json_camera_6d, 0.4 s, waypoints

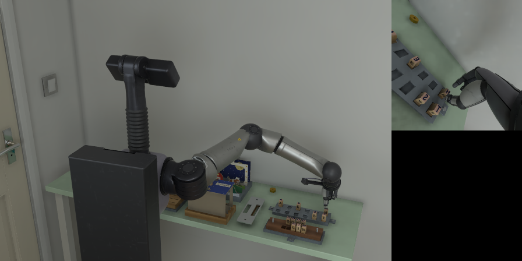R 483 271 1652, 0 93 36, 42 -33 85, 11, tips 13 23 104, 13 56 105, 5 37 62, -8 34 55. Base. Camera 917, -1 -93 -36
{"arm": {"position": [0.483, 0.271, 1.652], "rotation": [-0.910, -0.146, 0.389, 0.416, -0.328, 0.849], "gripper": 0.011, "thumb": [0.013, 0.023, 0.104], "index": [0.013, 0.056, 0.105], "middle": [0.005, 0.037, 0.062], "ring": [-0.008, 0.034, 0.055]}, "base": [0.000, 0.000, 0.000]}

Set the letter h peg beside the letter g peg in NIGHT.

{"arm": {"position": [0.486, 0.292, 1.661], "rotation": [-0.904, -0.147, 0.401, 0.427, -0.334, 0.840], "gripper": 0.012, "thumb": [0.013, 0.022, 0.104], "index": [0.013, 0.055, 0.105], "middle": [0.005, 0.036, 0.062], "ring": [-0.008, 0.034, 0.055]}, "base": [0.000, 0.001, 0.001]}
